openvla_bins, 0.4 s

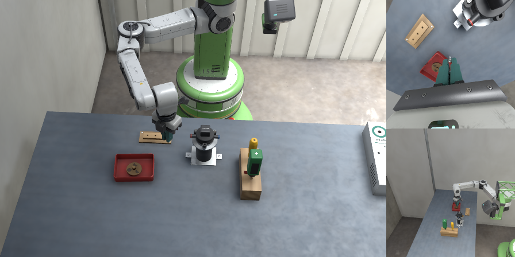R -93 31 1644, -2 62 78, 83 45 -33, 8. Base. Camera 2344, 2 -62 -78

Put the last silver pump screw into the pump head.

185 128 107 130 92 83 0 128 128 128
